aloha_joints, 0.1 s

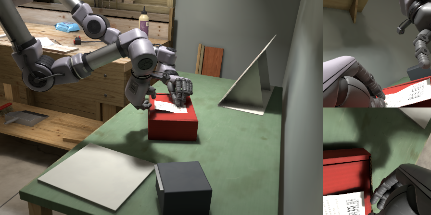R joints 15 -6 101 26 -113 150, 497 -123 109, 44 75 -49, -59 -17 -79, 14, tips 15 32 124, 22 62 126, 5 61 126, -11 40 65, -27 38 59. L joints 42 -10 35 81 -65 -87, 599 -93 88, 5 -74 -67, -38 61 -69, 0, tips 15 -44 123, 21 -54 126, 5 -51 125, -11 -41 62, -27 -38 57. Torso joints 694. Base. Camera 442 -1133 515, 9 92 -39, 100 -7 5
[0.726, -0.176, 0.604, 1.409, -1.135, -1.511, 0.00, 0.015, -0.044, 0.123, 0.021, -0.054, 0.126, 0.005, -0.051, 0.125, -0.011, -0.041, 0.062, -0.027, -0.038, 0.057, 0.266, -0.107, 1.761, 0.459, -1.979, 2.619, 0.15, 0.015, 0.032, 0.124, 0.022, 0.062, 0.126, 0.005, 0.061, 0.126, -0.011, 0.040, 0.065, -0.027, 0.038, 0.059, 0.694, 0.000, 0.000, 0.000]

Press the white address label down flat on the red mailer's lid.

[0.721, -0.177, 0.598, 1.400, -1.129, -1.510, 0.00, 0.015, -0.047, 0.122, 0.021, -0.050, 0.124, 0.005, -0.045, 0.123, -0.011, -0.041, 0.063, -0.027, -0.038, 0.056, 0.264, -0.106, 1.765, 0.461, -1.980, 2.618, 0.15, 0.015, 0.033, 0.124, 0.022, 0.062, 0.126, 0.005, 0.061, 0.126, -0.012, 0.040, 0.065, -0.027, 0.038, 0.059, 0.693, 0.000, 0.000, 0.000]
